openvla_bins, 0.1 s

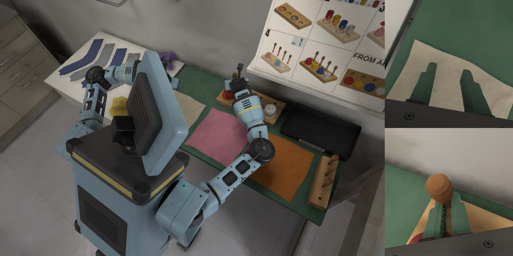R 221 -243 1208, 9 -31 95, 99 -9 -12, 8. L -94 -214 1211, 28 9 96, 93 24 -29, 34. Base. Camera 1813, -15 -50 -85

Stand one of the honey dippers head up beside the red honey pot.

129 128 128 128 128 128 13 128 128 128 128 128 128 80 128 128 128
